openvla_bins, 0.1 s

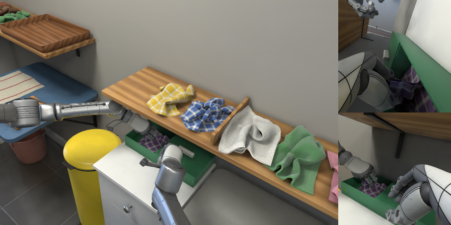R -28 178 1002, -33 39 86, 44 -74 51, 22, tips 15 31 134, 25 70 136, 6 69 135, -11 44 71. L -76 113 1240, 51 45 74, -72 -25 65, 0, tips 17 -38 134, 26 -51 134, 7 -50 135, -11 -47 60. Base. Camera 1637, 7 -80 -60

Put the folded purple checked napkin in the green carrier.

128 128 128 128 128 128 54 128 128 128 128 128 128 128 128 128 128 128 128 125 127 131 133 126 133 0 128 128 128 128 128 128 128 128 128 128 128 128 128 128 128
